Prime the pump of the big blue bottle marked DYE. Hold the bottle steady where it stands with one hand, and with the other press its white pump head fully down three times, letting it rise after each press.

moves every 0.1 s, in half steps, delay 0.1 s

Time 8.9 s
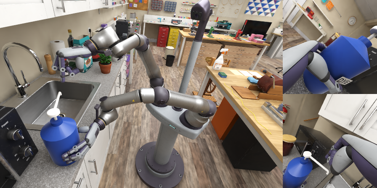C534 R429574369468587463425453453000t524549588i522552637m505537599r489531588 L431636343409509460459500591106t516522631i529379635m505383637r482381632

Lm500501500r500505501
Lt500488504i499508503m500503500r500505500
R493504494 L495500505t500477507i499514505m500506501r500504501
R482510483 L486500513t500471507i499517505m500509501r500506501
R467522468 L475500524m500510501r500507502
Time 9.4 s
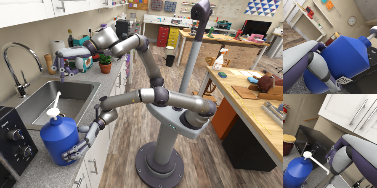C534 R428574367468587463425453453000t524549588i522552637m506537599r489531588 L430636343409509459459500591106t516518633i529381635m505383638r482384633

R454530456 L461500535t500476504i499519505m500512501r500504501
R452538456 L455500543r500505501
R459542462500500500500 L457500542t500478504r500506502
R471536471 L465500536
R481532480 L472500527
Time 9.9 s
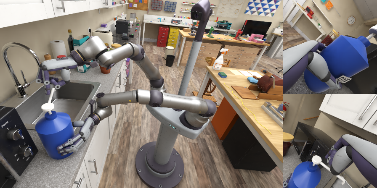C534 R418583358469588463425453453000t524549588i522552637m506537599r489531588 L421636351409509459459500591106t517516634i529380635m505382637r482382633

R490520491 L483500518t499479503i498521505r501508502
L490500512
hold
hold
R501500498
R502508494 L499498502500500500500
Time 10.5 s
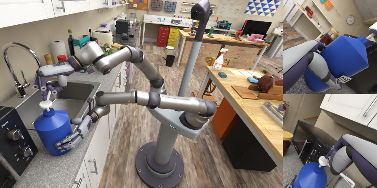C534 R416587356469587463425453453000t524549588i522552637m506537599r489531588 L418636354409509460459500591106t517516634i529380635m505382637r482382633

R501518488 Lt498481503m500514502r501509502
R500532492
R499542498
R498548499
R498556499
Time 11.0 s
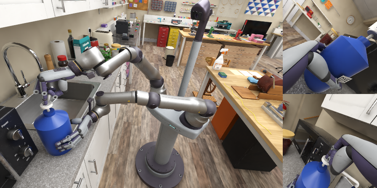C534 R416592354468587463426453453000t524549588i522552637m506537599r489531588 L419636355409509459459500591106t517516634i529380635m505382638r482383633

R497550497
R495548495505500497500 Lt498482503
hold
hold
Ri500497499
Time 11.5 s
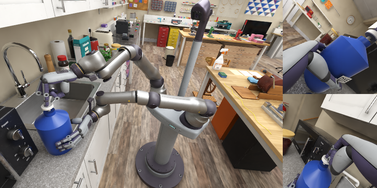C534 R417594355467586461426450454000t524549588i523554638m505537599r489531588 L419636355409509460459500591106t517517634i529380635m505383638r482383633

Ri500496499
hold
Lt498483503r501509502
Ri500495498
R494536490
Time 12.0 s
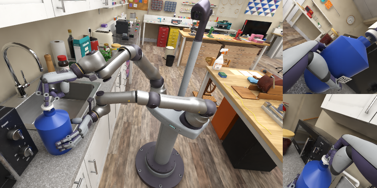C534 R417594355467586461426450454000t524549588i523554638m505537599r489531588 L419636355409509460459500591106t516517634i529381635m505383638r482383633

R494518490
R496498493i500495498
R497476495i500494498 L499500496
R501474496
R503480497
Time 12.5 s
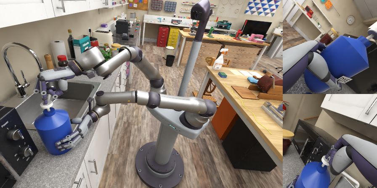C534 R416590354468587463426452453000t524549588i522551636m505537599r489531588 L418636355409509460459500591106t516517633i529381635m506383638r482383633

R502484499i500501500
Ri500502501
R500506500i500503501
R498520499
R498532501
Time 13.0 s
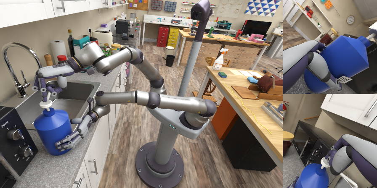C534 R416588354468587463426453453000t524548588i522550636m506537598r489531588 L418636355409509460459500591106t517517634i529381635m505383638r482383633

R498540499i500501500
R498544499
R498552499 Li498521505m500514501r501510502
R497550497
hold
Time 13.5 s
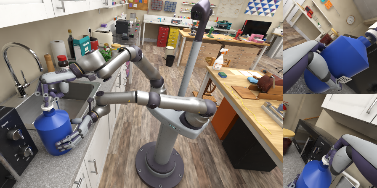C534 R417593354467586461426451453000t524548588i523553637m506537598r489531588 L419636355409509460459500591106t517517634i529381635m506383638r482383633

R491536493
R491518493i500497499
R493496496
R495476496i500498499
R496474499
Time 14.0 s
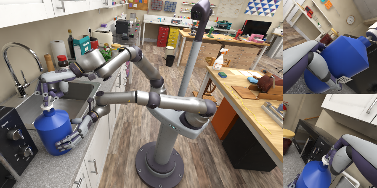C534 R416592354468587462426452453000t524548588i522552637m505537598r489531588 L419636355409509459459500591106t517517633i529381635m506383638r482384633

R500478500502500499500
R502484501
Ri500501501
R498506499
R498518499
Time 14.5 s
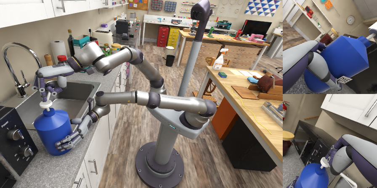C534 R416587354469588463425453452000t524548588i522551637m506537598r489531588 L418636354409509459459500591106t517517633i529381635m506383638r482384633

R498532499
R500540500
R500546500500500500500 Lt498481503i499520505r501509502
R499552498
R497550495
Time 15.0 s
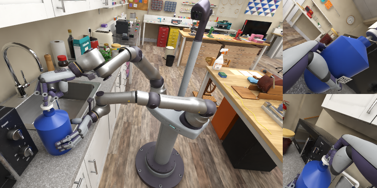C534 R416593354468587463426452453000t524548588i523553637m505537598r489531588 L418636355409509460459500591106t517517633i529381635m506383638r482384633

hold
R494536492i500497499
R494518492
R493496494i500496499
R497474495
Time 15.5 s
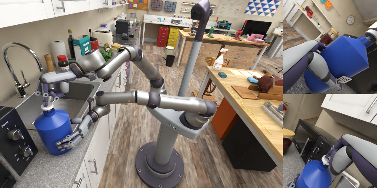C534 R416593355468587462426452453000t524548588i523553637m506537598r489531588 L419636355409509460459500591106t517517634i529381635m506383638r482384633

R499474498
R501478498i500498499
R502486499i500501500
R502494499
hold
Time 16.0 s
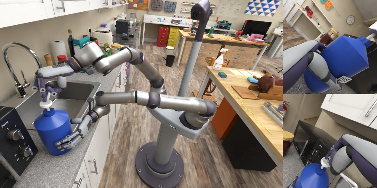C534 R416587354469588463426453452000t524548588i522550636m505537598r489531588 L418636355409509460459500591106t517517634i529381635m505383638r482384633

hold
R501498502 L501498498
R509482513 L507500491
R520466526 L517500482500502500500
R536456543 L531500469
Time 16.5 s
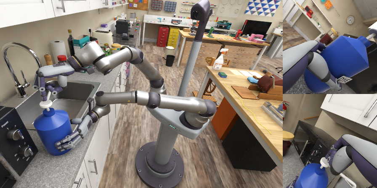C534 R417586355468587463426453452000t524548588i522552637m506537598r489531588 L419636354409509460460500592106t517517634i529381635m506383638r482384633

R548452557 L540498461500502500500
R555454565 L544498460
R558460568 L542500462500502500500
R558466568 L531500471
R558470568 L522498481
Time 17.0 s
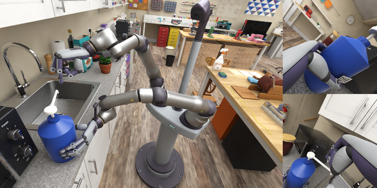C534 R431573372468587463426453453000t524548588i522552637m505537598r489531588 L429636345408508462462500593106t517517634i529381635m505383638r482384633

R549478562 L511498491
R542482551
R531488538
R522492525
R511496513
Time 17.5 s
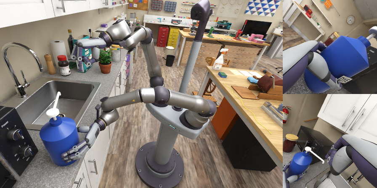C534 R442568385468587463426453453000t524548588i522552637m505537598r489531588 L431636343408508462462500593106t517517634i529381635m505383638r482384633

R503500503
hold
L500500500
Lt497487503i499515505m500510502r501506502
L504498501t499495501i500505502m500503501r500502501
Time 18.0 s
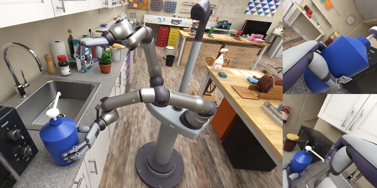C534 R444567386468588463426453452000t524548588i522552637m506537598r489531588 L431636343408508462462500592106t517517634i529381635m506383638r482384633

L508498502t500500499i500500499m500499500r500500499
L521496508t500501499i500500499m500499499r500499499
L537496517t500502499i500499499m500498498r500498499
L561494527t500503499i500497499m500498498r500497499
L582492535t500506496i501493495m500491494r499492495
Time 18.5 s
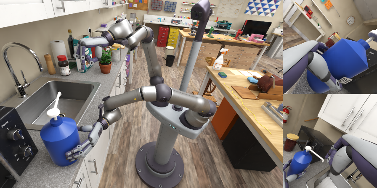C534 R444567386469588463426453452000t524548588i522552637m506537598r489531588 L435636345408508462462500592106t517519632i529380634m505381637r482382633

L591486538t503510494i501489492m500489492r499487491
L591486538502500499500t501512492i501489491m500488490r498485488
L590482535t498514489i502485487m500484487r498485488
L588478535500500500500t498511490i502487488m500484486r498486487
L576476532m500489490r499490491
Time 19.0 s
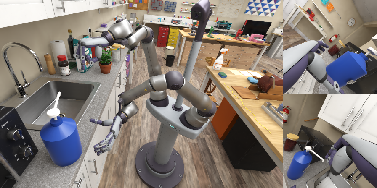C534 R444567386469588463426453452000t524548588i522552637m506537598r489531588 L459632354408509462462500593106t518534623i531365623m506366625r480364620

L561478525t500503496m500495495
L545482519
L530486512
L515492506
hold
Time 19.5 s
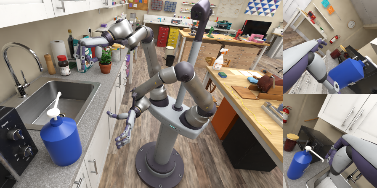C534 R444567386469588463426453452000t524548588i522552637m505537598r489531588 L474626361408508462462500593106t517541616i532356615m505354615r479355611

hold
hold
hold
hold
hold
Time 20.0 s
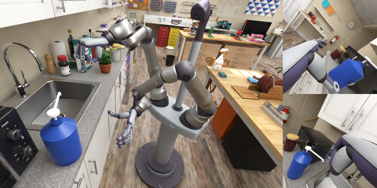C534 R444567386468588464426453452000t524548588i522552637m506537598r489531588 L475626361408508462462500593106t517541616i532356615m506354615r479355611

hold
hold
hold
hold
hold
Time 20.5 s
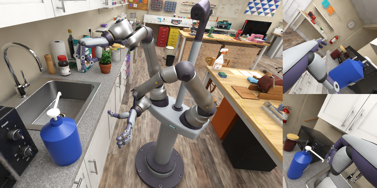C534 R444567386468588464426453452000t524548588i522552637m506537598r489531588 L475626361408508462462500593106t517541616i532356615m506354615r479355611

hold
hold
hold
hold
hold
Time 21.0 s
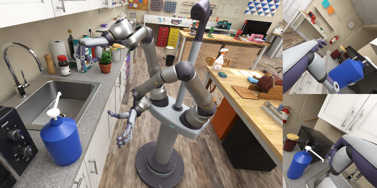C534 R444567386468588463426453452000t524548588i522552637m506537598r489531588 L475626361408508462462500593106t517541616i532356615m506354615r479355611

done
